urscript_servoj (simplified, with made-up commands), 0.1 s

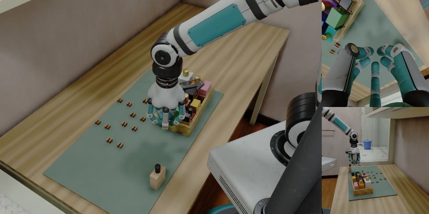R joints -44 0 130 -1 49 -72, 330 262 915, 1 0 -100, -45 89 -1, 22, tips 0 -19 147, 18 -6 146, 11 16 147, -11 15 146, -18 -6 146. Torso joints 581. Base. Camera -215 538 1545, 66 -31 -69, -42 -91 1
servoj([-0.7752, 0.0060, 2.2727, -0.0140, 0.8558, -1.2503])
rq_move(220)
set_thumb([0.000, -0.019, 0.147])
set_index([0.018, -0.006, 0.146])
set_middle([0.011, 0.016, 0.147])
set_ring([-0.011, 0.015, 0.146])
set_little([-0.018, -0.006, 0.146])
set_torso([0.581])
set_base([0.000, 0.000, 0.0000])

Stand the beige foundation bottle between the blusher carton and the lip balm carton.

servoj([-0.9234, 0.0075, 2.2945, -0.0049, 0.8379, -1.0121])
rq_move(218)
set_index([0.019, -0.006, 0.147])
set_ring([-0.012, 0.016, 0.147])
set_little([-0.019, -0.006, 0.147])
set_base([0.000, 0.000, 0.0001])
